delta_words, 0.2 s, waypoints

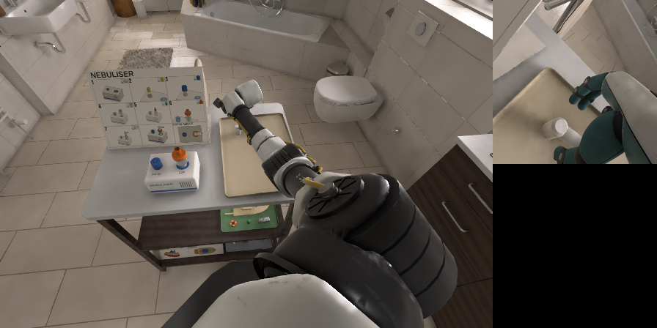R -35 624 712, 0 100 0, -29 0 96, 59, tips 15 10 124, 24 84 125, 7 84 125, -10 40 66, -22 39 60. Base. Head -47 52. Camera 700, 0 79 61, 100 0 0

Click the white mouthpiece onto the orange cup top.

R down 3 tipaway 0 open 1t500500500i500501500r500500499l500500500 B500500500
